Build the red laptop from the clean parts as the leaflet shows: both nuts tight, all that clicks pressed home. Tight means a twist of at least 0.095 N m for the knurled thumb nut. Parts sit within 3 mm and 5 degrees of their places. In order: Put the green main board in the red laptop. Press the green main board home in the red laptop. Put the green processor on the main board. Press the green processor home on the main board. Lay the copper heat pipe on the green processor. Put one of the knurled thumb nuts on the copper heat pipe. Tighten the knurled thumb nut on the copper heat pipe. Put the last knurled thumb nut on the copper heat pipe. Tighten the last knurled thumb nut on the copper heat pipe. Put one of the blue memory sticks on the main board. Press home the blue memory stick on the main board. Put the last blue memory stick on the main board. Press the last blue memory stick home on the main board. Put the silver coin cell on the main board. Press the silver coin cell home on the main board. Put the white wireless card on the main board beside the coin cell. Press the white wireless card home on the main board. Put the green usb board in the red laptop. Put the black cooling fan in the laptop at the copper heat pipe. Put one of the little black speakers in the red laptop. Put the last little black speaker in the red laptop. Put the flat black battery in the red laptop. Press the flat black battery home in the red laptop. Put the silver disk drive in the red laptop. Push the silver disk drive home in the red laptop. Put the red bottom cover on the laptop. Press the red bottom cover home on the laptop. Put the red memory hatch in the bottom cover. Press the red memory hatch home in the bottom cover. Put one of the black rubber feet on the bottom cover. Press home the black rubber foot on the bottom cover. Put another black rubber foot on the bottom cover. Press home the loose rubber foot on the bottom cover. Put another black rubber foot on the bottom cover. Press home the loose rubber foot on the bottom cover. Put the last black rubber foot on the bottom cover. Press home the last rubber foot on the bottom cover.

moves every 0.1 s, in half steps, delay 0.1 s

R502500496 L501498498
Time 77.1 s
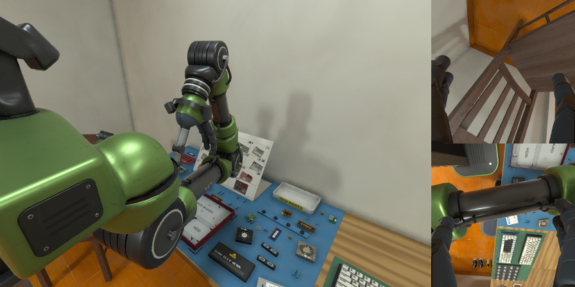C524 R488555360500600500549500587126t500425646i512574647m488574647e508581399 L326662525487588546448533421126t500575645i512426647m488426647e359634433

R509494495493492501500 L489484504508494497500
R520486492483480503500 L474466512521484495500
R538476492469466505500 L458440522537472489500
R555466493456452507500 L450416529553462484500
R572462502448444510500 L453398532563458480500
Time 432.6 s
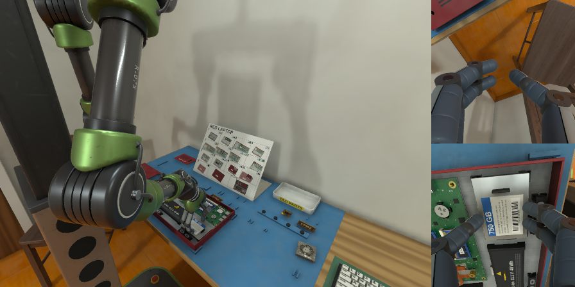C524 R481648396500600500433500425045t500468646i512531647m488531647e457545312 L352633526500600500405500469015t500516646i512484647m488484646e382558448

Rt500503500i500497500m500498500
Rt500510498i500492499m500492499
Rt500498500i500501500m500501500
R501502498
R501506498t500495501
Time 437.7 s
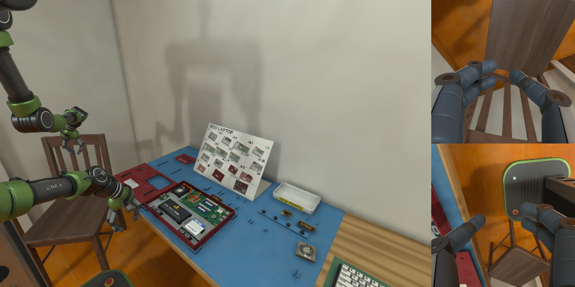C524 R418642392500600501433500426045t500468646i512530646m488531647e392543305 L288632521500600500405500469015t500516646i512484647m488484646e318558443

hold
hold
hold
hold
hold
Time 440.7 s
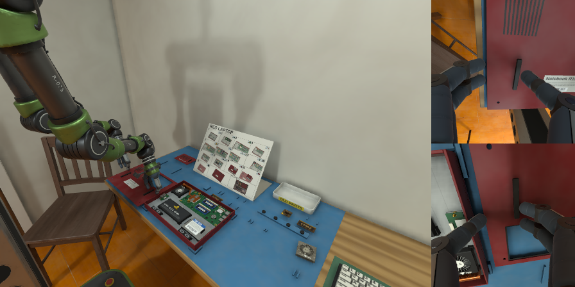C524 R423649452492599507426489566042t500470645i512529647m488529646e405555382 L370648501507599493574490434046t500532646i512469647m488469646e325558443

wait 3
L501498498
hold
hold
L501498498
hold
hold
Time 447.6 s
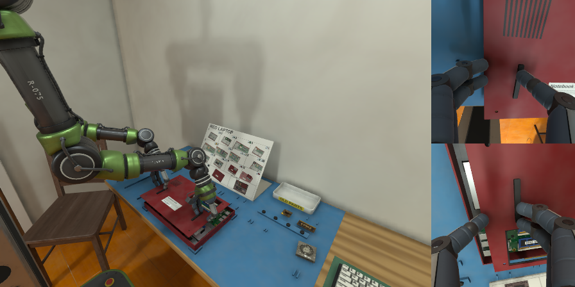C524 R491641399492599508426489566036t500472645i512525647m488525647e412558363 L437641447507600494574491434036t500526645i512473646m488473646e344556438

R520514481 L520514481
R506512492
hold
hold
hold
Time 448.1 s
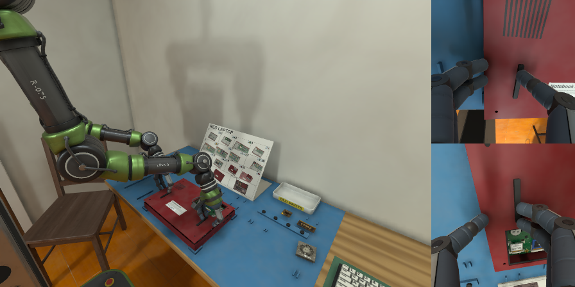C524 R494643397492599508426489566036t500472645i512525646m488525647e414558363 L440643445507600494574491434036t500526645i512473646m488473646e347555438

hold
hold
hold
R498498499 L496496500
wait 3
R498502499 L497500501499500497500
R498504499499502497500 L498504499
R498506499 L498506499
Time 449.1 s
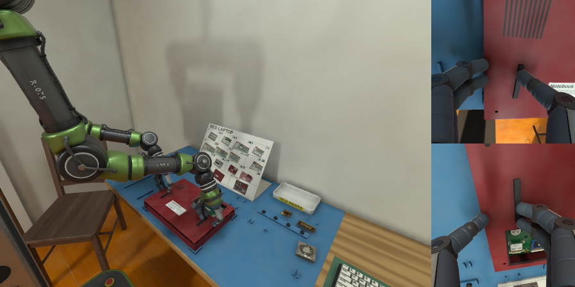C524 R494644397492599508426489566036t500472645i512525646m488525647e414558363 L440644445507600494574491434036t500526645i512473646m488473646e347555438

R498506499 L498506499499500497500
R498506499 L497506501
R498506499 L497504501
hold
R498504499 L496502498
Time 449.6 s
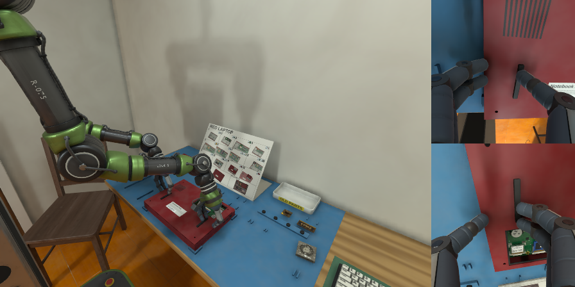C524 R494645397492599508426489567036t500472645i512525646m488525647e414558363 L440645445507600494574490433036t500526645i512473646m488473646e348554438

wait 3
Rt500520493i500485495 L497498501t500478492
Rt500515496i500489497m500486496 Lt500484495i500511497m500511497
Rt500505499i500498499m500497498 Lt500496499i500503500m500503500
Rt500497500i500504500m500504499 Lt500504500i500498500m500498500
Rt500496500i500505500m500505499 Lt500506501i500497501m500497501
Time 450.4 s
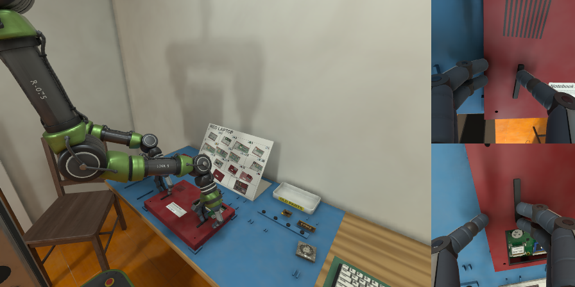C524 R494646397493599508426489567036t500473645i512526646m488526646e415558364 L440646445508599494574490434036t500526645i512473646m488473646e348554438

Ri500505500m500505500 Lt500506501
Rt500497501i500505501 Li500498500
Rt500498501i500502501m500501501 Lt500502500
Ri500500501 L496498498t500500499
R497492496502498501500i500499500 L496490496498500499500
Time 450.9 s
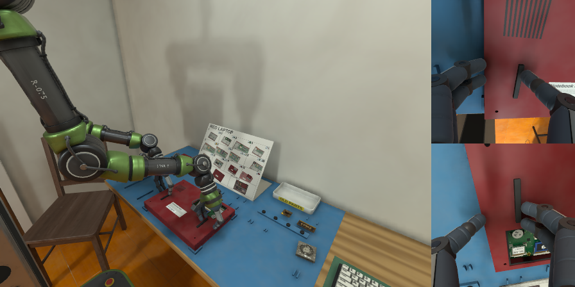C524 R494646397493599507426490567046t500468646i512531647m488531647e415558364 L440646445508599493574489434045t500532646i512470646m488470647e348554438

R498486495503498504500t500504500i500495500m500496500 L495484493496500498500t500495500i500504500m500505500
R498486495t500505500i500494500m500494500 L496484494i500505500
R498490499t500506500i500494500m500494500 Lt500496500m500506499
Rt500506500i500494500m500494500 Lt500495500i500505500m500506500
Rt500501499i500498499m500499499 Lt500495500i500505500
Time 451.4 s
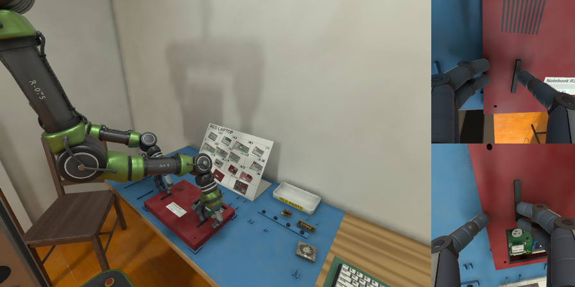C524 R494644396491599508426488566031t500475646i512523647m488523647e414558363 L440644444509599492574488434031t500525645i512476646m488477647e346555438

Rt500509497i500492498m500493498 Lt500495499i500504499m500504499
R498498499t500503500i500498500m500498500 Lt500483494i500513496m500513496
Rt500510497i500492498m500492498 Lt500495499i500503500m500504499
Rt500518493i500486495m500485495 Lt500489497i500508498m500508498
R498504499t500497501i500502500m500501500 L496504498t500508503i500495502m500493502
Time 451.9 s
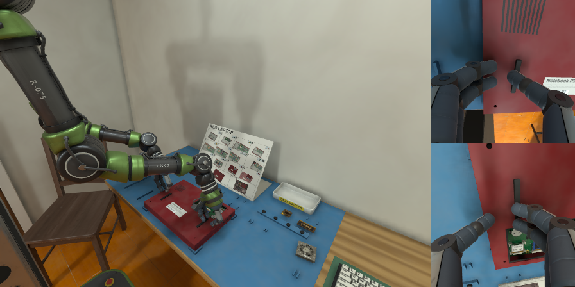C524 R494644396491599508426488566011t500486642i512514644m488515644e414558363 L440644444509599492574488434012t500514643i512484645m488486645e346555438

R498510499m500506502 L498512499
R498514499i500509503 L498514499m500493502
R498514499 L497514501t500504501
R497512501 L497512501
R496516500t500498501i500502501m500502501 L497514501
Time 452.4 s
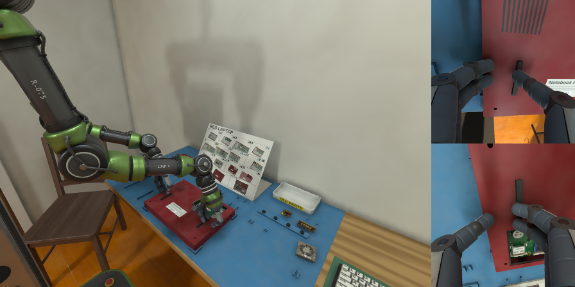C524 R494646396492599508426488566023t500480645i512519646m488519646e415558364 L440646444509599492574488434024t500521645i512480646m488480646e347554438

Lt500502501
R496514500t500495501i500505501m500505501 Lt500504501i500497500m500497500
R496504500i500506501m500506501 L498502499t500505501
R496494500t500493502i500506502 L498492499t500506502i500496501m500496501
R496478500i500507502m500507502 L498478499t500506502i500496501m500496501
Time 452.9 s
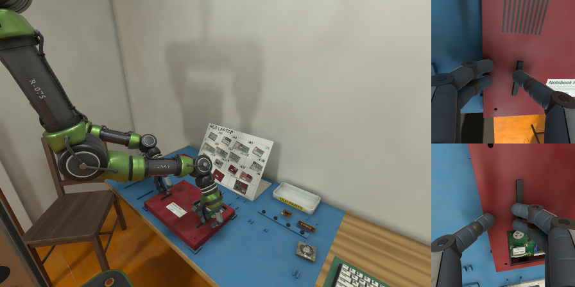C524 R494646396492599508426488566024t500479645i512520646m488520646e415558364 L440646444509599491574488434027t500522645i512478646m488478646e347555438

R496466500t500493502i500507502m500507502 L500464500t500505502
R496466500t500498500i500503500m500501500 L498466499t500500499i500500501m500499500
Rt500502499i500499499m500498499 L494478499t500498499i500501500m500501500
Ri500497499
Rm500498500
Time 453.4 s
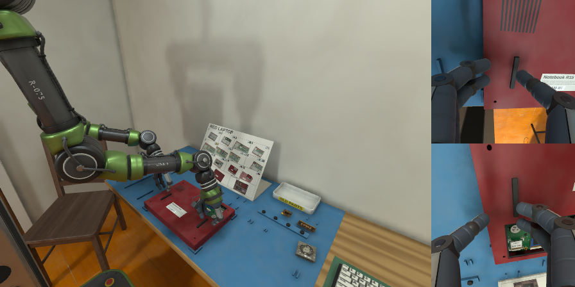C524 R494641396491599508426488566033t500475646i512525647m488524647e413558363 L440641444509599492574488434032t500525646i512476647m488476647e345555438

hold
Rt500501500
hold
hold
R496498500
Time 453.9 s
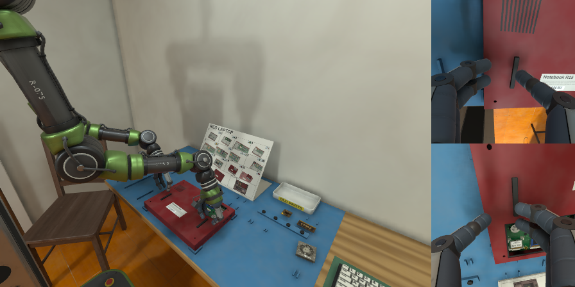C524 R494641397491599508426488566030t500476645i512523646m488523647e413558363 L440641444509599492574488434031t500525646i512477647m488477647e345555438

R496498500
hold
hold
L498482499
L498464499
L498456499
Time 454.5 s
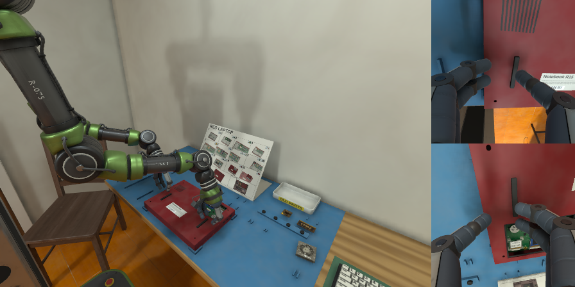C524 R494641397491599508426488566030t500476645i512523646m488523647e413558363 L440640444509599492574488434031t500525646i512477647m488477647e344556437

L498458499
L496472498
hold
hold
hold
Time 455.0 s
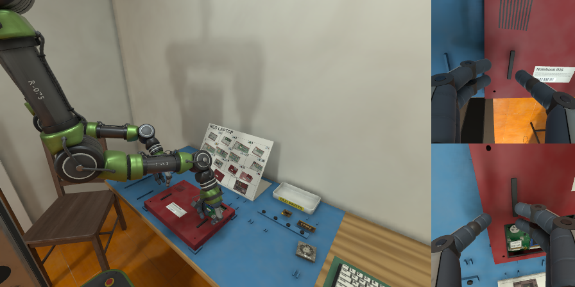C524 R494641397491599508426488566030t500476645i512523646m488523647e413558363 L440633444509599492574488434031t500525646i512477647m488477647e342556437

hold
B502499500
B508495500
B518488500
B528482501
